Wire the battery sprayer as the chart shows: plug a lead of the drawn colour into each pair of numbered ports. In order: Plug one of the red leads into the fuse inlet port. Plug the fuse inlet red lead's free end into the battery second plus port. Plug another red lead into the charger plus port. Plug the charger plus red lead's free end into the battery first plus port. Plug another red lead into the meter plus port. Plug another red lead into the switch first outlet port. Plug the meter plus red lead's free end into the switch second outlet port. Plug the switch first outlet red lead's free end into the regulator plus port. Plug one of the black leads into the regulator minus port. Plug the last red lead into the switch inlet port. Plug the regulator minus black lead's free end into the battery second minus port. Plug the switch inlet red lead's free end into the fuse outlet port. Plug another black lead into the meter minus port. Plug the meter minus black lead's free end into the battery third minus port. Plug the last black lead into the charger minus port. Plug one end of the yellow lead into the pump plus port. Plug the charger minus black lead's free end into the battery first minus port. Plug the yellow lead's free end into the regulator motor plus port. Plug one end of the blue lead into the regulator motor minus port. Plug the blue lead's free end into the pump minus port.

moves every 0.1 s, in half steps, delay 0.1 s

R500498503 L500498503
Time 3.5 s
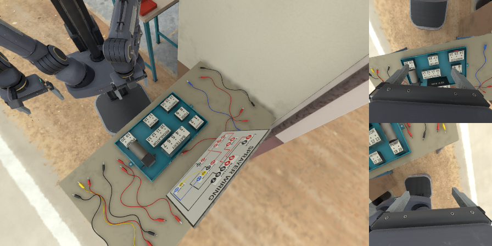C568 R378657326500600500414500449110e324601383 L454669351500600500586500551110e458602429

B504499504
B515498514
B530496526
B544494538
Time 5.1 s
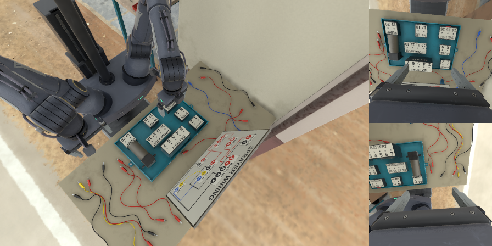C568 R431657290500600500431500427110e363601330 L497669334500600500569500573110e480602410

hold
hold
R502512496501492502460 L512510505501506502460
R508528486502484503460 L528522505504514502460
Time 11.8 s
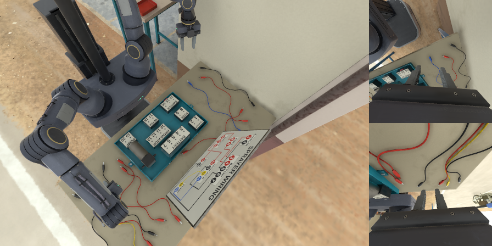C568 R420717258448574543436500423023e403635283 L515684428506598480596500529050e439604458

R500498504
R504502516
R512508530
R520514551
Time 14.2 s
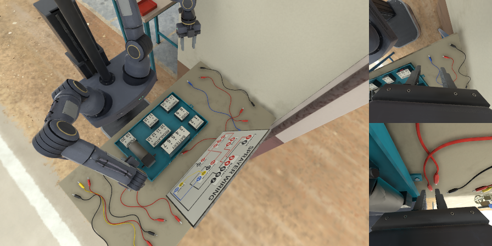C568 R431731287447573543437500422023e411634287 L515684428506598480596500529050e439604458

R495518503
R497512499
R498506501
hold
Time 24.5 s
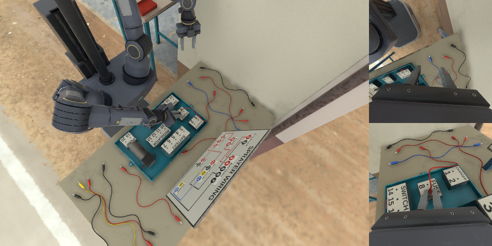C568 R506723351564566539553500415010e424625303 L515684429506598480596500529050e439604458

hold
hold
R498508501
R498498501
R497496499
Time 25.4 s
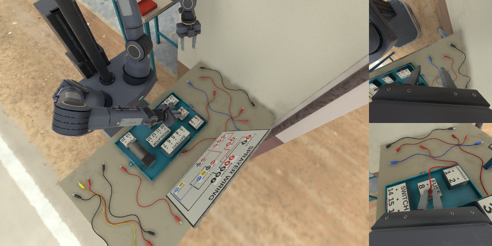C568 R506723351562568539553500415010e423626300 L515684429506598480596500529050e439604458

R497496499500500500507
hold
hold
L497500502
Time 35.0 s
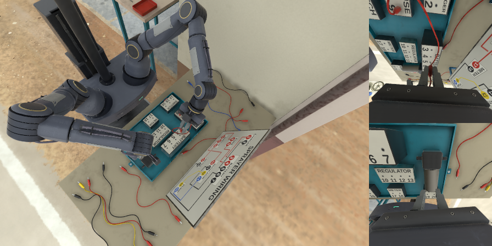C568 R458705299475595519440500420026e400620295 L507700317463584460574500432010e516626414

L497522499
L498506501500500500500
L499500503
hold
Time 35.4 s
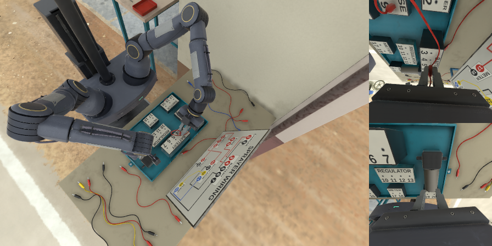C568 R458705299475595519440500420026e400620295 L507703316463584460574500432010e517628413

hold
hold
R488508491501500502497 L497500502498500501500
R475520480502498503500 L495504503497500502500
R459536464506498506500 L497506502
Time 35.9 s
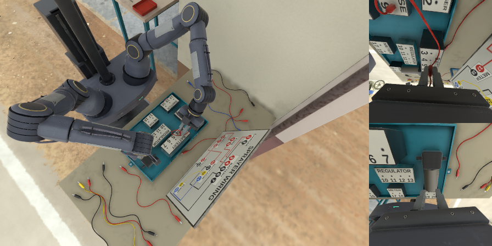C568 R456706298474595519440500420026e399621294 L507703317463583459574500432010e517628414

R447548454508496509500 L498508501
R436556444510496513500 L498508501
R433560442509496516500e494542462 L499508503
R437560446508496514500 L499508503
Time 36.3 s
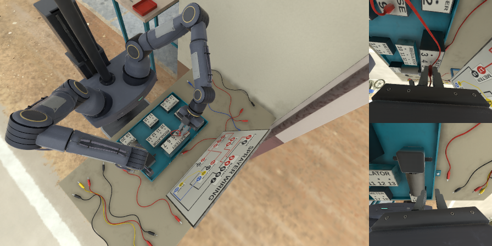C568 R445717287467591524442500418023e397627288 L506705317462583459574500432010e518629414

R445558455507496512500 L498508501
R462550473505496509500 L498508501
R478542489503498505500
R491524500
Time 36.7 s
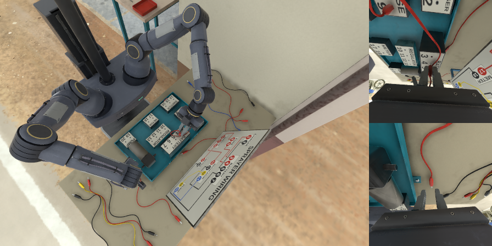C568 R435729279459587528444500417023e398634282 L506706317462583459574500432010e518629414

hold
hold
R498498501
R498500501 L498502501
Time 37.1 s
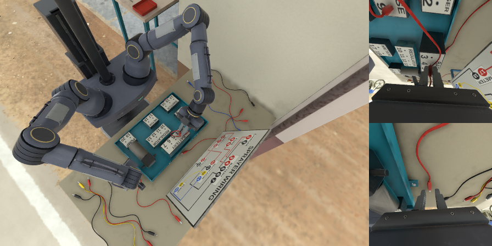C568 R434731279459587528444500417023e398635282 L506706317462583459574500432010e518629414

R498506504500502500500 L498510501
R496512505500504500500 L498518501
R498514504 L498524501
R498512501 L498528501
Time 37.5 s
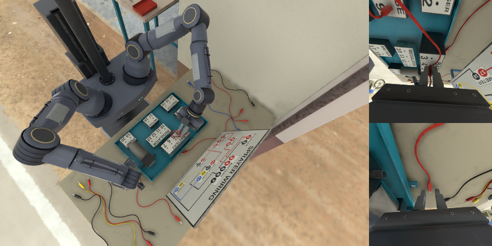C568 R434733280459587529443500418023e398636282 L506708317462583458574499432010e519630413

R500506500
hold
L498520501
R500498500500500500477
hold
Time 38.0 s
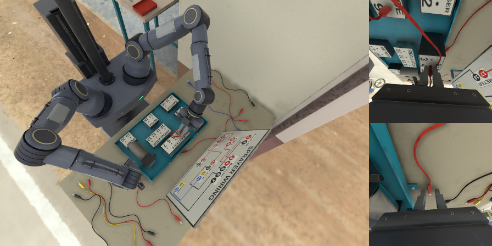C568 R434734280459587528443500418023e398636281 L506708317462582458574499432010e519631414

hold
R499498503
hold
hold
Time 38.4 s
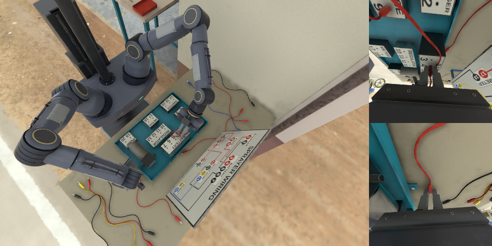C568 R434734280459587529443500418010e398636281 L506708317461582458574500432010e519631414

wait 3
L498510501
L498500501
L498498501
hold
hold
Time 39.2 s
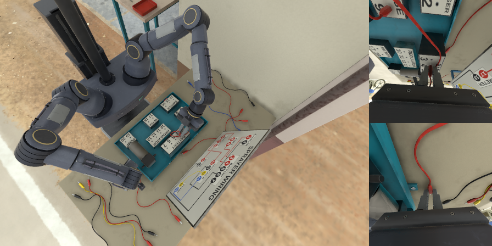C568 R434734280459587529443500418010e398636281 L506708317462583459574500432010e518630413

hold
L498498501500500500510
R498500501 L498498501500500500507
hold
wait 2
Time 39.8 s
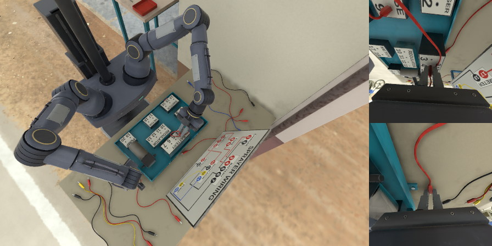C568 R434734280459587529443500418010e398636281 L506708317462583459574500432017e518630413

hold
R498498501 L499496503
R489494501 L503480505
R480492502 L506460510
R476498502 L512436516502494499500
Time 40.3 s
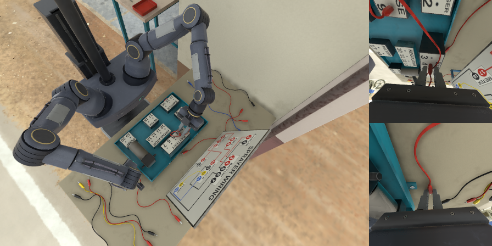C568 R432733280459587529443500418010e396635282 L507704317462583459574500432017e517628415

R476504502500502500520 L516420523505486497500
R485504502 L516418544506478494500
L513430568508474493500
L510456595509470495500
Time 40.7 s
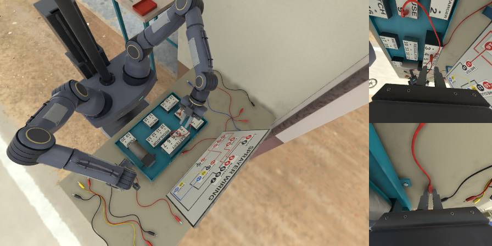C568 R429734280459587529442500418017e395634282 L510688326471586458583500444017e507617425

R498498501 L506484609509470495533
R500490500504500507500 L504496617510472494500
R502482499511500515500 L503496615511472496500
R505484497517500522500 L504496617510472497500
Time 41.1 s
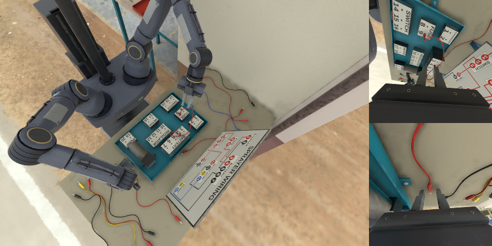C568 R429732279455583532442500419030e397636281 L512685350484590459593500463021e489606440

R509490495519500526500 L504498617510472497500
R510494494516498523500 L503498615512472498500
R510496494514498520500 L502498618513472499500
R507498496 L503498620512470500500
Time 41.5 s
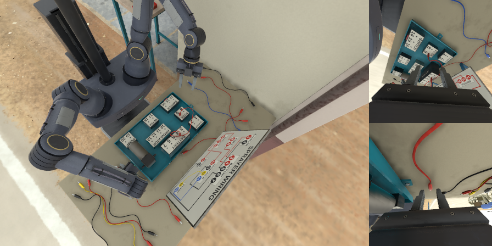C568 R431730278442570541443500418030e406645279 L513685374494593463599500483050e465600447

R502498499502500503500 L503498615511470499500
L503496620511470499500e412494487
L502496618512472500500e429496480
L504498617513472502500
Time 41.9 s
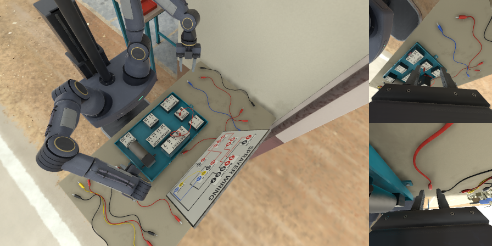C568 R432730278440568542443500418030e407646279 L514684399502595470600500505050e446599445

L504498617513472502500
L505498610513474502500
L503498599510476501500
L504498576508484502500
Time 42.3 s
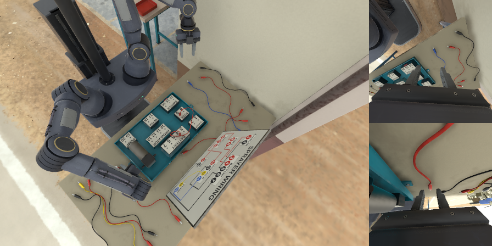C568 R432730278440569542443500418030e408646279 L514684422506597478597500525050e438599441

L502498552505490502500
L502500529
hold
hold
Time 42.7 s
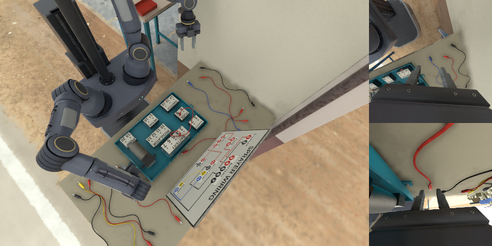C568 R432730278441569542443500418030e408646279 L515684429506598480596500529050e438598440

hold
hold
R497508502500502500496e496512493
R495516503501502502500
R497516502
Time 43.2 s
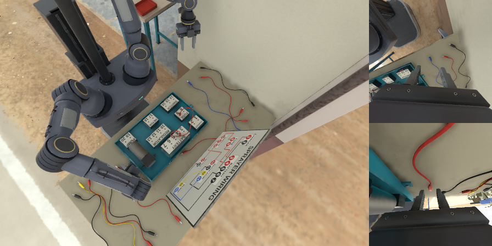C568 R431732278441568543442500419030e407647278 L515684428506598480596500529050e438599440

R498512501
R498506501
hold
hold
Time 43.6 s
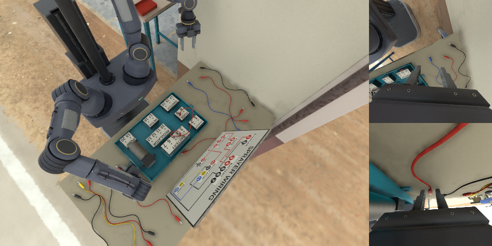C568 R431734278440568543442500419026e408648277 L515684428506598480596500529050e438599440

R498500501500500500474
hold
hold
hold
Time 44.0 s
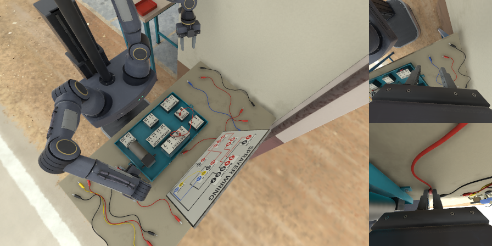C568 R431734278440568543442500419010e408649277 L515684428506598480596500529050e438599440

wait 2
R498480501499500498500
R500458500496498498500
R502434495492494491500
R504420491488492484500
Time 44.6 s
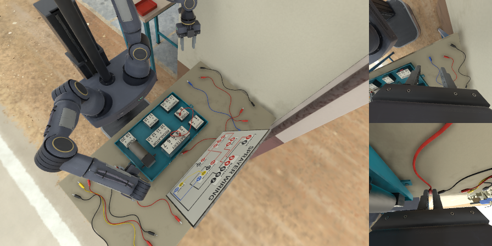C568 R431726277442571540443500418010e405642280 L515684428506598480596500529050e438599440

R504414486484488477500
R505412484484484472500
R504412479483484470500
R506408478482484469500e440438541
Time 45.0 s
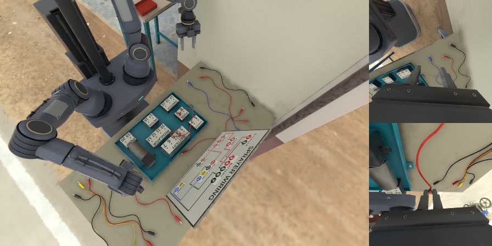C568 R433708274453585526452500412010e395626288 L515684428506598480596500529050e438599440

R508400477484484468500
R507394475485484469500
R507394475487484468500
R507392475486484467500
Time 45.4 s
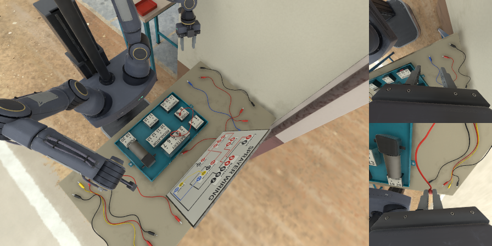C568 R435686268473596511463500407010e383615298 L515684428506598480596500529050e438598440

R507392475489484467500
R508392477490484466500
R506392478490484466500
R506394483490484466500
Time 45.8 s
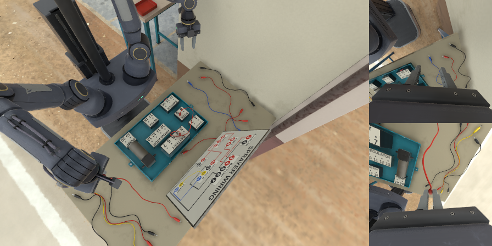C568 R436664263497600501474500403010e374609308 L515684428506598480596500529050e438598440

R507394489492484465500
R509396495495484466500
R508396507494482464500
R507402521494482464500
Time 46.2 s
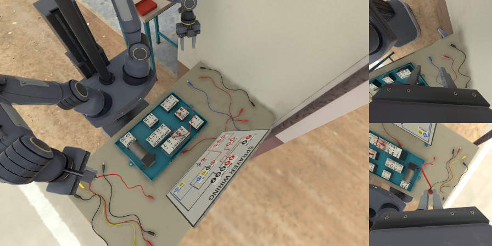C568 R438642262522598497486500401010e370606314 L515684428506598480596500529050e438598440

R507406537495484464500
R508412551498484464500
R510414563499484466500
R515416574501484465500
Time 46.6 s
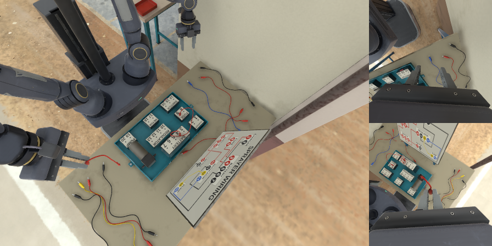C568 R440623271546589499498499400010e365602325 L515684428506598480596500529050e438598440

R518420584501484465500
R523428590502484467500
R535438595501486474500
R547454595503488480500
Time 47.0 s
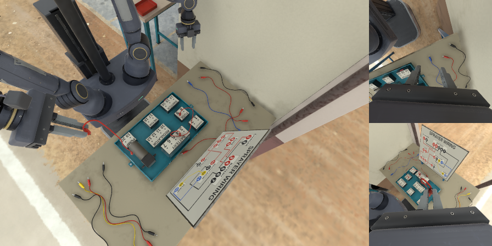C568 R445607290565576505509499400010e361600337 L515684429506598480596500529050e438598440

R558468594502492487500e496498525
R564480593502494492500
R566490589502496495500
R571494589501496497500
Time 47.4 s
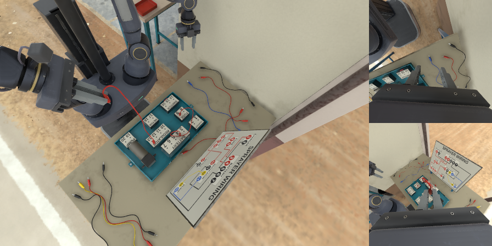C568 R459603310569571509514500401010e360600339 L515684429506598480596500529050e438598440

R572498586501496497500
R572498586
R572498586500496500500
R572496586
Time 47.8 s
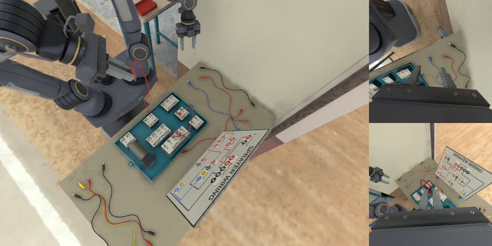C568 R474603328569571511516499401010e367602323 L515684429506598480596500529050e438598440

R573498585501498497500
R572498588501498497500
R573500588
R573502589500496500500
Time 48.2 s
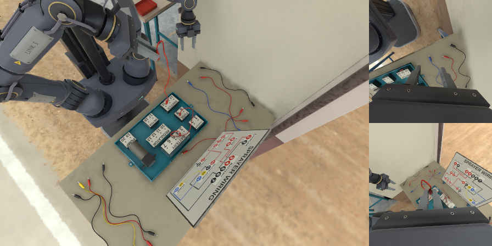C568 R490603346569571513518500402010e388604316 L515684429506598480596500529050e438598440

R572504588
R574508587499496498500
R575516580e591512536
R577524571e586518539
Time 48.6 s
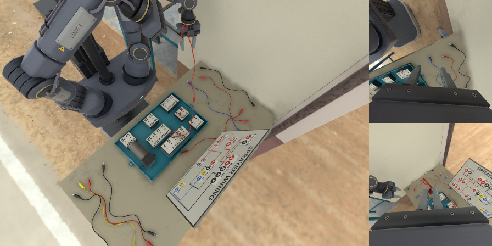C568 R506605364569571514520499402010e409606322 L515684429506598480596500529050e438598440

R578536564e577520539
R579546559
R579556550
R578560541501498497500
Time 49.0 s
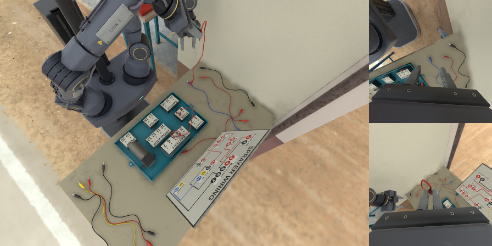C568 R524615376569571514520499402010e425610331 L515684429506598480596500529050e438598440

R578566536
R574566534
R574570534500502500500
R571572529
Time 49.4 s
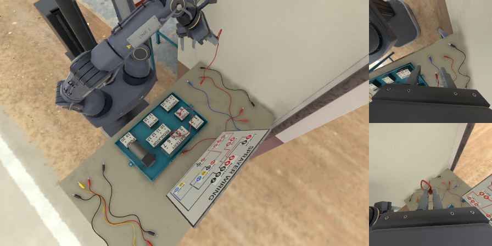C568 R541630384569571514520500402010e438618339 L515684429506598480596500529050e438598440

R565580521500506500500
R555590508500510500500e539542512
R529594486500516500500e519524485
R506600467500522500500e500506468
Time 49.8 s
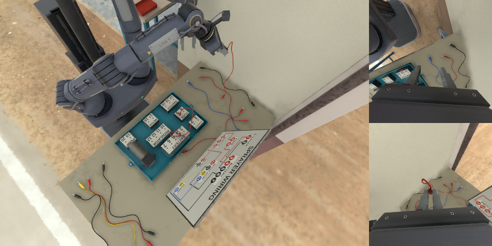C568 R552649386569571509513499401010e446625342 L515684429506598480596500529050e438598440

R485598449500526500500e485492460
R471592441500528500500e478486464
R464590436501530502500
R459588436501530502500
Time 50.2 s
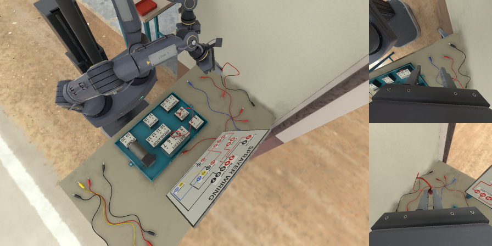C568 R548669374570571495493500400010e442623334 L515684429506598480596500529050e438599440

R458588434499530503500
R458586434499528503500
R458588434501530502500e493498488
R458586434501530502500
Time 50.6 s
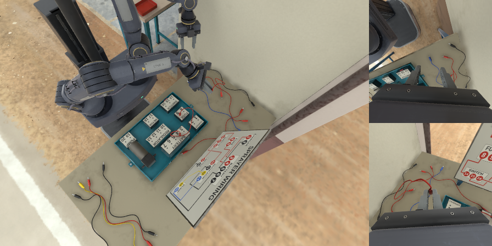C568 R540688360566572481472499404010e439621331 L515684429506598480596500529050e438599440

R459586436501528502500
R461584439501526502500
R467584450501520502500
R476580461500512500500
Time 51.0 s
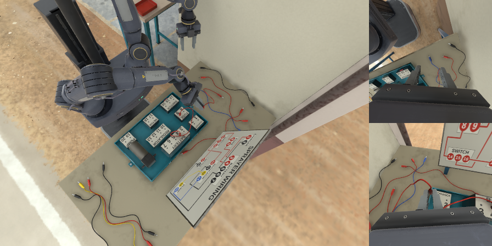C568 R533707347561573469455500410010e440622331 L515684429506598480596500529050e438599440

R484562477500506500500
R489544488
R493522495
hold
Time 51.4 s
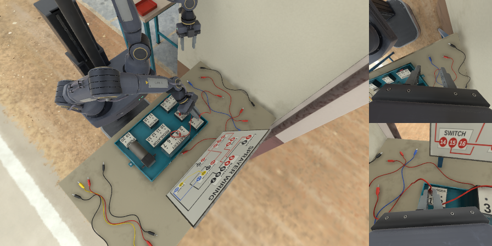C568 R531717344560573468453500412010e443625331 L515684429506598480596500529050e438599440

R497498499
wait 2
R497500499501500497500
R497502499
R497506499499500498500
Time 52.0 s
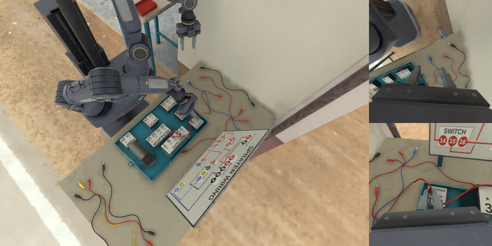C568 R531717344561573468453500412010e443625331 L515684429506598480596500529050e438599440

R497508499
R498508501
R497506502
R497508502
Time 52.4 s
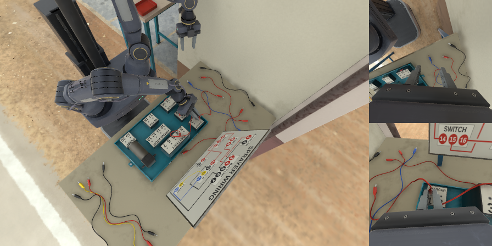C568 R531719344561572468453500412010e444626331 L515684429506598480596500529050e438599440

R497510499
hold
hold
R497514499
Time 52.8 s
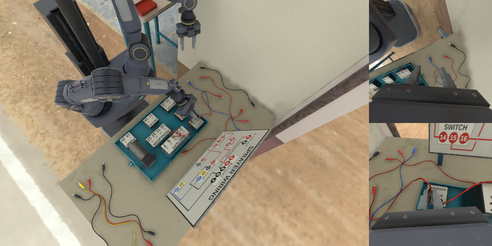C568 R531720344561572467453500412010e445627331 L515684429506598480596500529050e438599440

R497522499501500502500 L497498499
R498526501
R498528501e512518493
hold
